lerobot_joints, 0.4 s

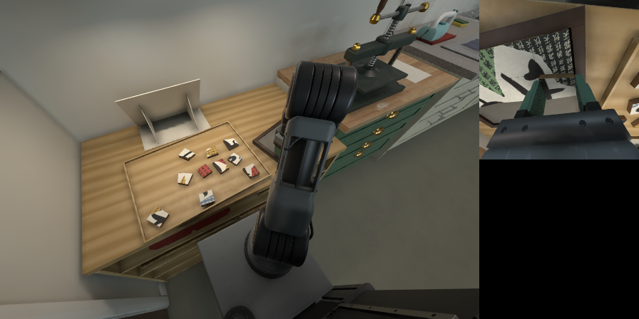R joints 41 27 115 0 38 124, 369 -268 45, 0 0 -100, -25 97 0, 52. Torso joints 448. Base. Head -27 54. Camera 5 133 666, 52 -27 -81, -46 -89 0
{"j1.pos": 41.0, "j2.pos": 26.5, "j3.pos": 115.3, "j4.pos": 0.1, "j5.pos": 38.0, "j6.pos": 124.3, "grip.pos": 55, "t1.pos": 447.7, "forward.pos": 0.0, "left.pos": 0.0, "turn_left.pos": 0.0, "pan.pos": -27.3, "tilt.pos": 54.0}

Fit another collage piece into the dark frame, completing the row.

{"j1.pos": 41.3, "j2.pos": 26.8, "j3.pos": 115.6, "j4.pos": 0.1, "j5.pos": 37.4, "j6.pos": 124.0, "grip.pos": 52, "t1.pos": 447.7, "forward.pos": 0.0, "left.pos": 0.0, "turn_left.pos": 0.0, "pan.pos": -27.3, "tilt.pos": 54.0}
